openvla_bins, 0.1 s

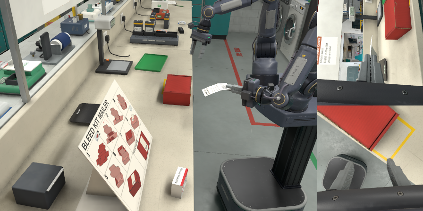R 202 -277 1583, -22 90 37, -57 -43 70, 60. L 300 -76 1247, -74 -25 62, 4 90 43, 0. Base. Camera 744, 3 -87 -50

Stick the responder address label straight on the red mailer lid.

116 133 121 130 119 119 60 122 124 140 128 129 131 0 128 128 128
